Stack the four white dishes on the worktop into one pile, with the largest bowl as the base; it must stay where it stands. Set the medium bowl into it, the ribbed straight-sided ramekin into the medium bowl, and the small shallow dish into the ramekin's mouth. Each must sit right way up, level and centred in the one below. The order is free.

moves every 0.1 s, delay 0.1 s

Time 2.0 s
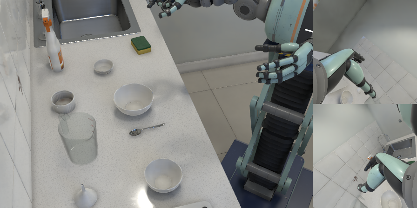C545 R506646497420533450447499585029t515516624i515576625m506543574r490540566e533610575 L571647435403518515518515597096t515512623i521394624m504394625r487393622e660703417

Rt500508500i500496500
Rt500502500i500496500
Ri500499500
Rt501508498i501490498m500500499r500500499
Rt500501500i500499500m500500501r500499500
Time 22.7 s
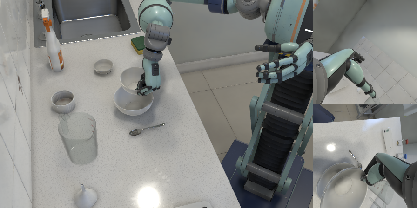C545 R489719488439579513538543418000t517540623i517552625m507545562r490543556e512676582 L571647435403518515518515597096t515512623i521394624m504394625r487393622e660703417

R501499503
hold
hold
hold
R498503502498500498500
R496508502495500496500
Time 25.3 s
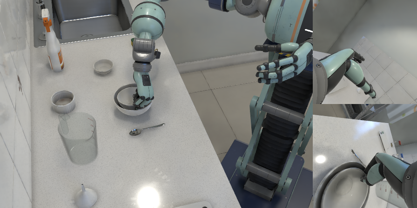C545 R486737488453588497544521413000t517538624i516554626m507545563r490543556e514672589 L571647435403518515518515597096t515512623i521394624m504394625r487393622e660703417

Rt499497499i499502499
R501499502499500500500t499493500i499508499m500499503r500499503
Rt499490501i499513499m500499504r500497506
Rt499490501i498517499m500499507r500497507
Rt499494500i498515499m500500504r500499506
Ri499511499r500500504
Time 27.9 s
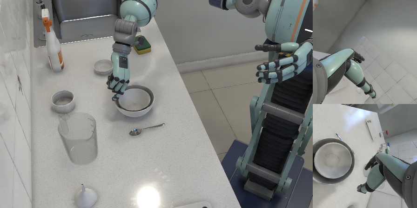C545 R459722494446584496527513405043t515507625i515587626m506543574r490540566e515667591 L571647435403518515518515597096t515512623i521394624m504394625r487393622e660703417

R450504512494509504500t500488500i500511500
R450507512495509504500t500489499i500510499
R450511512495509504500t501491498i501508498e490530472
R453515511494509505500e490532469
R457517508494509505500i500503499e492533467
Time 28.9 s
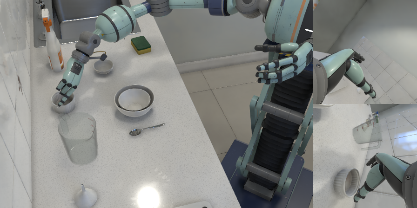C545 R417733503437578499500499400071t515488623i515605624m506543574r490540566e511683578 L571647435403518515518515597096t515512623i521394624m504394625r487393622e660703417

R502499502
R501501503
R499505506
R497511510
R497517511
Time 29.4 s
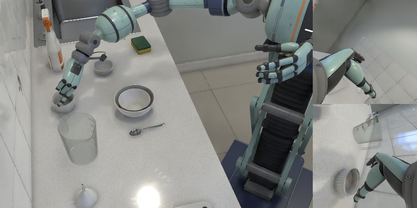C545 R417734503437577499500499400071t515488623i515605624m506543574r490540566e511683578 L571647435403518515518515597096t515512623i521394624m504394625r487393622e660703417

R498519509500500500500
R500515507
R501510504
hold
R502501502
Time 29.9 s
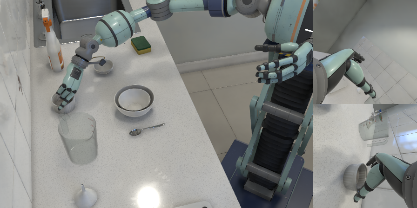C545 R415742506437578499500499400071t515488623i515605624m506543574r490540566e511687577 L571647435403518515518515597096t515512623i521394624m504394625r487393622e660703417

hold
hold
Rt500501501i500498501
Rt500505501i500495501
Rt500508501i500492501
Rt500511501i500491500
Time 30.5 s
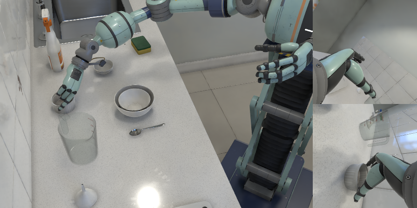C545 R415743506437578499500499400067t515490623i515601625m506543574r490540566e511687577 L571647435403518515518515597096t515512623i521394624m504394625r487393622e660703417

Rt500505501i500494500
Rt500503502i500495501
Rt500510503i500486503m500500498r500500498
Rt500519503i501478502m500500497r500500497
Rt500522503i501477501m500500497
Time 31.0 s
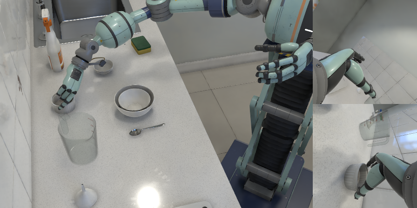C545 R416743506437578499500499400060t515494625i515595626m506543573r490540565e511687577 L571647435403518515518515597096t515512623i521394624m504394625r487393622e660703417

Rm500500497r500500497
Rm500500497r500500497
Rm500500497
Rm500500497r500500497
R502498503500499500500
R504489503500497500500m500500497r500501497
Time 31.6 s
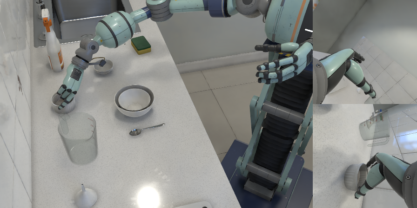C545 R416743506437578499500499400059t515495625i515595626m506543568r490540560e511687577 L571647435403518515518515597096t515512623i521394624m504394625r487393622e660703417

R506477503499494500500
R513463503499491500500t501521502i501479500m500500497
R523458503500488500500t501516497i501487498m500501498r500501499
R535462502500487500500t500490497i499516499m500500507r500499507
R536475502499489500500r500499507
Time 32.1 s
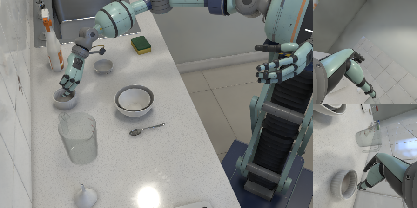C545 R421729506438578491514499401024t516518627i516571626m506544564r490541557e512680582 L571647435403518515518515597096t515512623i521394624m504394625r487393622e660703417

R521490503
Rm500500505r500500504
hold
hold
hold
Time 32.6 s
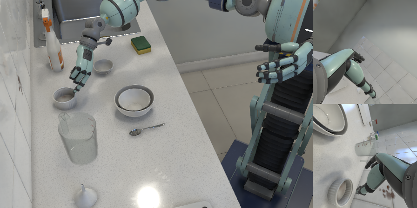C545 R430723505439578484523499403047t516504625i515590625m506543574r490540566e514672589 L571647435403518515518515597096t515512623i521394624m504394625r487393622e660703417

hold
R496503506t500497500i500503500 L502499502
R489508510500501500500t500493500i500506500
R482513512500502500500t500490500i500509500
R478515514500503501500t499490499i500510499
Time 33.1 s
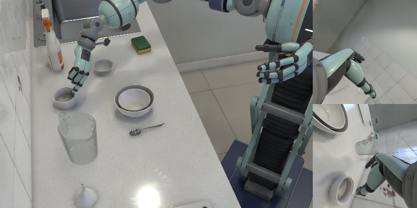C545 R426725507439578485522499403055t516499625i515594625m506543574r490540566e513676586 L571647435403518515518515597096t515512623i521394624m504394625r487393622e660703417

R481519513500503500500t499491498i500509498
R486523511500503500500
R493525507t500496499
R499525505
R502519504500501501500
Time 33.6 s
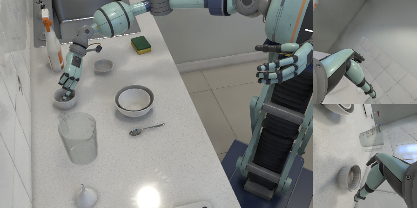C545 R417735511439578488518499402071t514488623i515605624m506543574r490540566e512685580 L571647435403518515518515597096t515512623i521394624m504394625r487393622e660703417

R503512503
R503505503
hold
hold
hold
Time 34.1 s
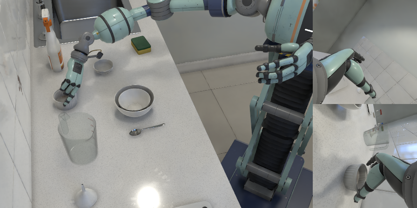C545 R417742511438578488518499402072t515488623i515605623m506543574r490540566e512687579 L571647435403518515518515597096t515512623i521394624m504394625r487393622e660703417

hold
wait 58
R502500503t500507502i500492502
R502501503t500510502i500489502
R503502502t500512501i500490501
R503502502t500511500i500494500
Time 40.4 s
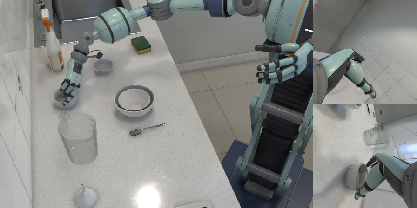C545 R417742511438578488518499402060t515495625i515597625m506543574r490540566e512688578 L571647435403518515518515597096t515512623i521394624m504394625r487393622e660703417

R503502503t500504501i500493501m500500499
Rt501517503i501479502m500500497r500500497
Rt502531502i502466500
Rt502536500i503464498m500500497r500500497
Rt503537499i503463497m500500497r500500497
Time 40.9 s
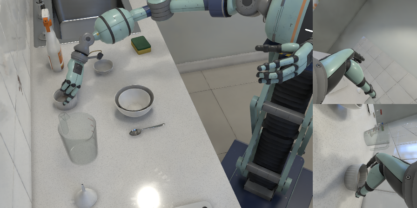C545 R417742511438577488518499402056t514497625i514594626m506543572r490540563e512688578 L571647435403517515518515597096t515512623i521394624m504394625r487393622e660703417

Rm500500497r500500497
Rm500500497r500500497
Rt502536499m500500497r500500497
hold
Rm500500497r500501498
R503499503
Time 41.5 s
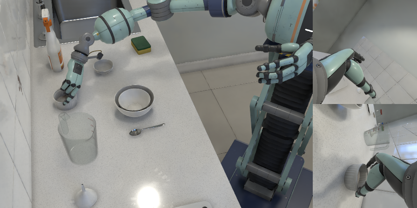C545 R417742511438577488518499402056t514498625i515594626m506543567r490540559e512688578 L571647435403518515518515597096t515512623i521394624m504394625r487393622e660703417

R504492503499499500500
R505483503499498500500m500501498r500501499
R509470503500498500500
R516461503500497500500
R526461502500496501500m500501499r500501499
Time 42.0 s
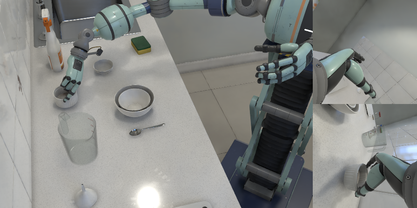C545 R419734511439578486521499402056t515498625i515594626m506544563r490542557e513680583 L570647435403518515518515597096t515512623i521394624m504394625r487393622e660703417

R536467500500495500500
R545477497499495500500
R549486496499495500500
R552494495499494500500
R552497494499494500500
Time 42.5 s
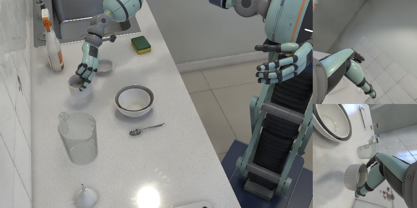C545 R437722508439578482528500404057t515498625i515594626m506545562r490543556e517661594 L571647435403518515518515597096t515512623i521394624m504394625r487393622e660703417

R552499494499494500500e504490504
R551499494500494500500
R550499495500494500500
R550500495500495499500
R546499495500495499500
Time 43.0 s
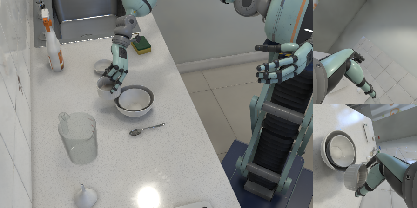C545 R464722503441577476537500407057t515498625i515594626m506545562r490543556e524648600 L571647435403518515518515597096t515512623i521394624m504394625r487393622e660703417

R541499497500495500500
R531499499
R521499500500498500500
R511499502
hold
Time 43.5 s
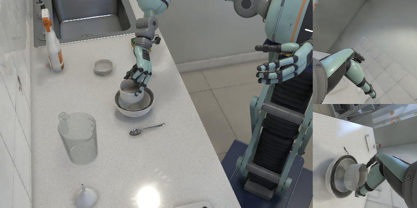C545 R484722499443577473543500410057t515498625i515594626m506545562r490543556e527638598 L571647435403518515518515597096t515512623i521394624m504394625r487393622e660703417

R500499504500499499500
Rt500536499
R500498504
hold
hold
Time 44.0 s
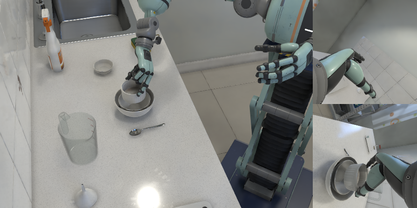C545 R484722499444578472543499410057t515498625i515594626m506545562r490543556e527639599 L571647435403518515518515597096t515512623i521394624m504394625r487393622e660703417

R501498503
hold
R500498503
hold
hold
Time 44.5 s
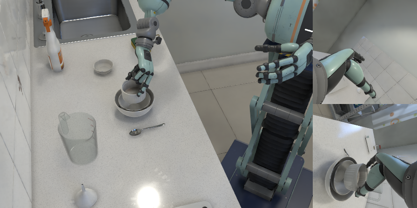C545 R484722498444578472543499410057t515498625i515594626m506545562r490543556e526639599 L571647435403518515518515597096t515512623i521394624m504394625r487393622e660703417

hold
R500506504
R500515505500500501500
R500521505
R500521505
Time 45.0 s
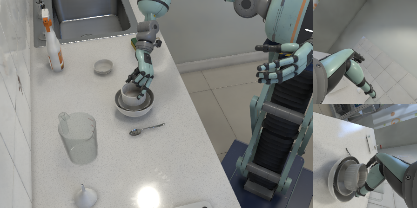C545 R484727498443578472543500410057t515498625i515594626m506545562r490543556e525640598 L571647435403518515518515597096t515512623i521394624m504394625r487393622e660703417

R500516505
R501509504t499536499
R501505505
R500504505
hold
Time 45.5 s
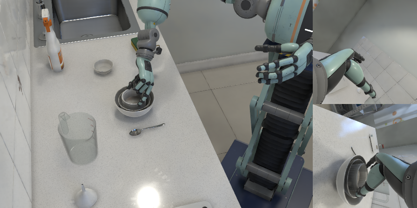C545 R484734498443578472543500410057t514498625i515594626m506545562r490543556e522645596 L571647435403518515518515597096t515512623i521394624m504394625r487393622e660703417

R500500505
R500499505
hold
Rt501527501i502472500
Rt500509501i500491501
Rt500499500i499500500
Ri500501500
hold
